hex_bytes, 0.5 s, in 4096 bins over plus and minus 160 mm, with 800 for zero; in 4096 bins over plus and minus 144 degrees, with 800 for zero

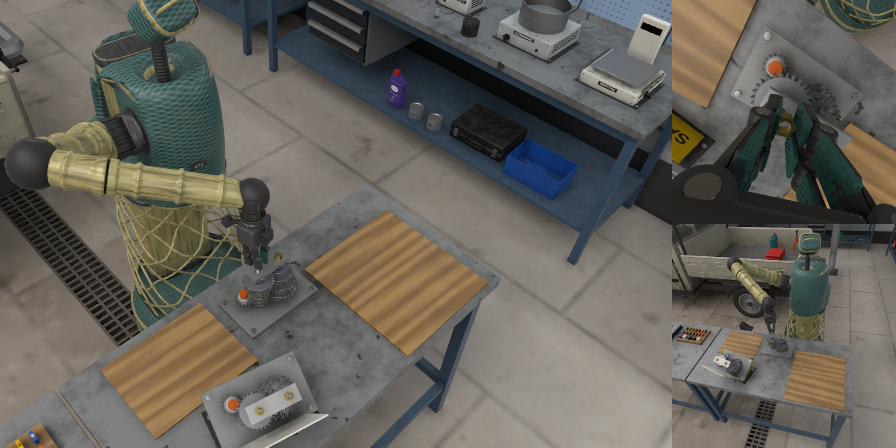R -153 1246 1056, 0 100 0, 50 0 87, 15. Base. Camera 1455, 3 72 69, 100 -5 0

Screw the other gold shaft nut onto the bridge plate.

7D07E1904800800800FF8800800800
